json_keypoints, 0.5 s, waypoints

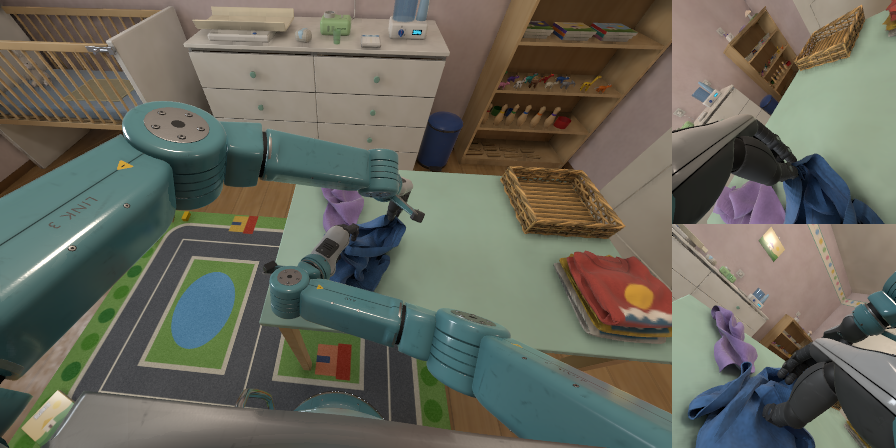R 481 18 843, 45 -26 -85, 73 -43 53, 42, tips 15 18 124, 21 75 125, 4 75 125. L 552 -98 895, 0 0 -100, -88 48 0, 0, tips 15 -39 125, 22 -53 126, 5 -50 125. Base. Camera 136 6 1375, 61 5 -79, 9 -100 0
{"right": {"points": [426.3, 49.8, 944.9, 458.2, 31.6, 826.6, 503.6, 4.9, 859.1], "thumb": [15.2, 18.2, 124.3], "index": [20.9, 74.8, 125.1], "middle": [4.0, 75.4, 124.8]}, "left": {"points": [551.3, -97.9, 1014.7, 542.9, -92.8, 894.7, 560.4, -102.4, 894.8], "thumb": [14.8, -39.5, 125.2], "index": [22.2, -53.0, 125.9], "middle": [4.5, -50.4, 125.5]}, "base": [0.0, 0.0, 0.000]}

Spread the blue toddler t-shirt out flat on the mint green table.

{"right": {"points": [436.8, 43.4, 947.4, 458.7, 30.5, 826.1, 506.7, 2.5, 853.6], "thumb": [15.3, 18.2, 124.3], "index": [20.6, 74.0, 125.6], "middle": [3.9, 75.5, 124.7]}, "left": {"points": [551.3, -97.9, 1014.8, 542.9, -92.8, 894.8, 560.4, -102.4, 894.8], "thumb": [17.5, -60.8, 116.8], "index": [20.1, -39.6, 120.2], "middle": [4.9, -43.2, 121.9]}}
